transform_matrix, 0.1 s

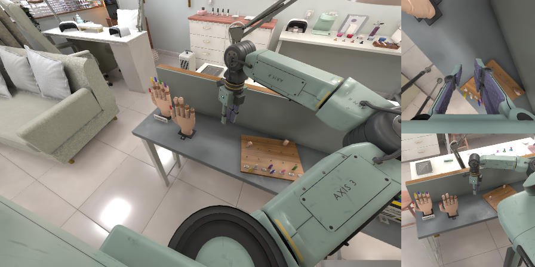R 684 80 153, 0 0 -100, 79 -61 0, 26. Base. Camera 229 28 565, 62 23 -75, 35 -93 0
matrix: 0.615 0.789 0.000 0.684 0.789 -0.615 0.003 0.080 0.002 -0.002 -1.000 0.153; gripper: 0.026
base: 0.000 0.000 0.000

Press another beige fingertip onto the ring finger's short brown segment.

matrix: 0.736 0.677 -0.002 0.686 0.677 -0.736 -0.002 0.022 -0.002 0.000 -1.000 0.122
